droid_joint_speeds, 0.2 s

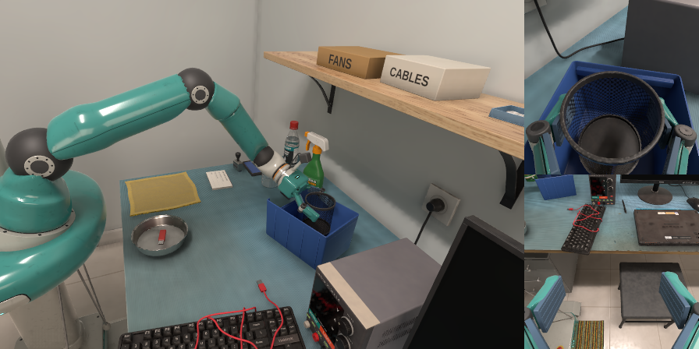R joints -1 29 93 47 65 65, 515 -35 357, 1 88 -47, 100 2 5, 96. L joints 96 45 79 96 61 39, 199 810 129, 82 43 -37, 47 -88 0, 77. Torso joints 550. Camera 729 370 602, -79 37 -49, 40 91 5

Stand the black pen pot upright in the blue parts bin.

[0.00, 0.00, 0.00, 0.00, 0.00, 0.00, 0.00, -0.04, 0.36, -0.24, 0.09, -0.02, -0.14, 0.28, 0.000]
